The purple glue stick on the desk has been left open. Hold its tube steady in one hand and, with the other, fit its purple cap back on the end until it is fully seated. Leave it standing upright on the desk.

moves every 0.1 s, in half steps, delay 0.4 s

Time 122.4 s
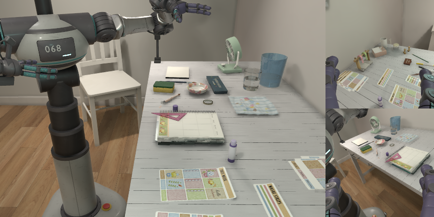C527 R427553414563526573574509433083t500450596i508549597m492549597e362515414 L523527451552516416415519451083t500550596i508451597m492451597e500546537

hold
R500506500 L500506500
R500518500e500518500 L500518500e500518500
R500534500e500536500 L500534500e500536500
R500546500e500546500 L500546500e500546500
R500550500e501546497 L498550501e499546503
R498544501e502542499 L498544501e499542503
R498532501e499536503 L500532500e501538497
R500518500e497526504 L500518500e503526496
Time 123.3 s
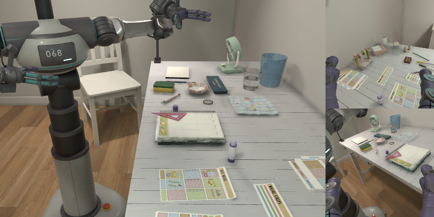C527 R427560414563526573574509433083t500450596i508549597m492549597e362521413 L523534451552516416415519451083t500550596i508451597m492451597e500552537

hold
hold
hold
hold
L501512497500498500500t500499500i500501500m500501500
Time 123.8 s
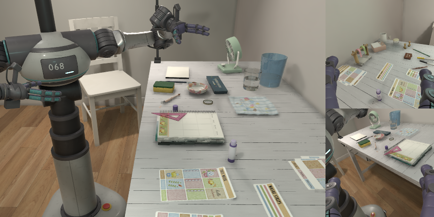C527 R427567414563526573574509433083t500450596i508549597m492549597e362529414 L523542451552516416415519451083t500550596i508451597m492451597e500560537

L503530492499494503500t500496500i500504500m500504500
L507558483498490505500t500492500i500508500m500508500
L512580476498486505500t500490500i500510500m500510500
L513590473499484507500t500489500i500510500m500510500
L513592473497484508500t500491500i500511500m500511500
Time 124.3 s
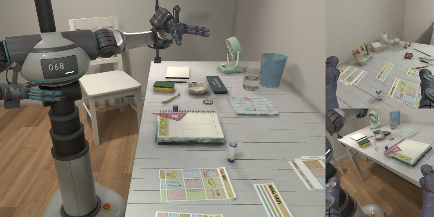C527 R427568414563526573574509433083t500450596i508549597m492549597e362529414 L523546450555517418417518448083t500547596i508453597m492453597e500561537

L515592472497484508500t500493500i500504500m500504500
L515590472497484508500t500495500i500504500m500504500
L517590471497484508500t500500501i500502500m500502500
L519590470496484506500t500492500i500512499m500512499
L523588470496484506500t500503500i500502500m500502500
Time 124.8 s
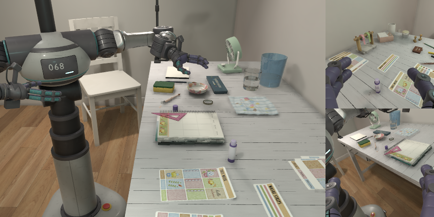C527 R427568414563526573574509433083t500450596i508549597m492549597e362529414 L527571443565520426424511436056t500534596i508466597m492466597e503559531

L525586470497484508500t500500499
L527586469497484508500t500501499
L530584467497484508500
L531574469497486508500
L529560474498488505500
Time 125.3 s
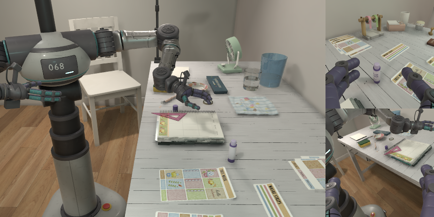C527 R427568414563526573574509433083t500450596i508549597m492549597e362529414 L533596435574523436434505425051t500533597i508471597m492471597e506558512

L522542482498490505500
L514524488
L508510494
L504502498500498500500
L500498500
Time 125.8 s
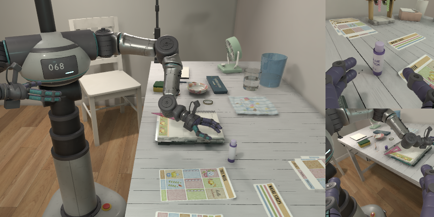C527 R427568414563526573574509433083t500450596i508549597m492549597e362529414 L540612428579525444442500419050t500531596i508470597m492470597e505565495

hold
hold
hold
L522508487t500496500i500503500m500503500
L542516472t500495500i500505500m500505500
L545518469t500495500
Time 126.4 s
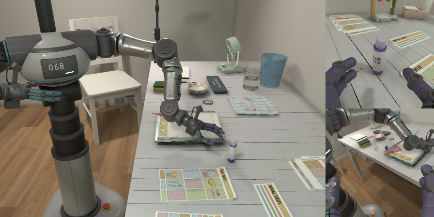C527 R427568414563526573574509433083t500450596i508549597m492549597e362529414 L541613427579526445443500418050t500531596i508470597m492470597e504566494

L538512474t500495500i500505500m500505500
L524506486t500495500i500505500m500505500
Lt500498500i500502500m500502500
Lt500491499i500507499m500507499
Lt500499500i500502500m500502500
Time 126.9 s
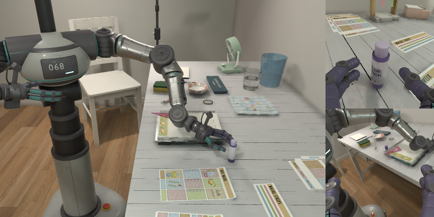C527 R427568414563526573574509433083t500450596i508549597m492549597e362529414 L550616421579526445443500418040t500526596i508474597m492474597e501571486

Lt500495499i500504499m500504499
L502500499t500499500i500501500m500501500
L503500496t500496500i500504500m500504500
Lt500496500i500504500m500504500
Li500505500m500505500
